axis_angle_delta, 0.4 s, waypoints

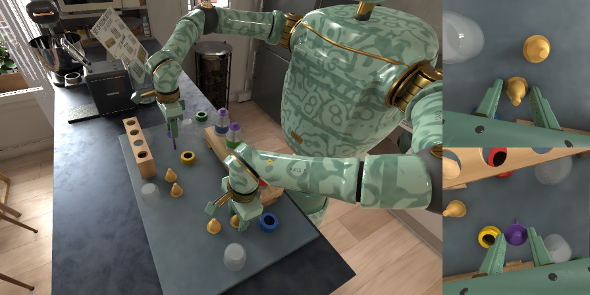R 562 -154 97, 1 0 -100, 0 -100 0, 34. L 505 180 28, 0 0 -100, 0 -100 0, 43. Base. Camera 696 418 572, -35 -63 -69, -89 46 3

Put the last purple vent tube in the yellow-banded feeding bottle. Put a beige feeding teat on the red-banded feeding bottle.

right position: 0.1 0.0 -0.1; rotation: 0.99 0.09 -0.10 0.3
left position: 0.0 0.0 -0.1; rotation: -0.32 -0.93 0.18 0.1
base: 0.0 0.0 0.0
